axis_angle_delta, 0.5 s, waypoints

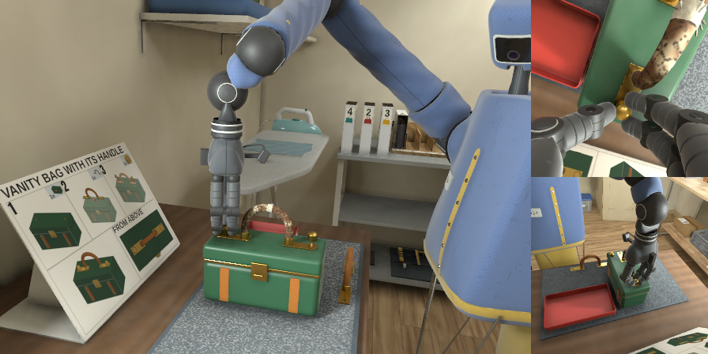R 664 235 162, 0 1 -100, -20 98 1, 7, tips 0 -15 175, 15 15 177, -15 13 177. Camera 497 1051 496, 10 -96 -27, -99 -12 5

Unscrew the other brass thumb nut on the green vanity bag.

position: 0.0 0.0 0.0; rotation: 0.00 0.00 1.00 11.0; gripper: 1.4; thumb: 0.0 -0.3 0.0; index: 0.0 0.3 0.0; middle: 0.0 0.3 0.0
